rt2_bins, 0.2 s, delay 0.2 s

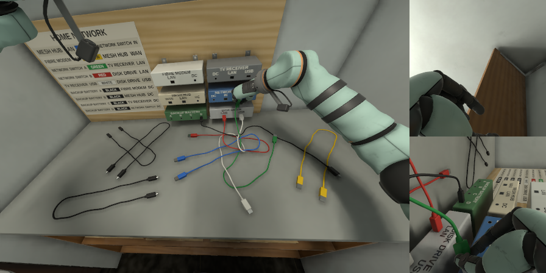R 702 52 149, 65 16 -74, -21 98 2, 0, tips 22 31 104, 13 49 106, 5 38 53. L 504 181 501, 97 -13 21, 21 88 -42, 16, tips 13 -19 104, 13 -59 105, 5 -36 62. Base. Head 17 27. Camera 243 28 415, 67 25 -70, 27 -96 -9

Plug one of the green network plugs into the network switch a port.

0 128 128 128 128 128 128 255 127 128 129 128 128 128 128 128 128 128 128 128 128 128 128 204 128 128 128 128 128 128 128 128 128 128 128 128 128 128
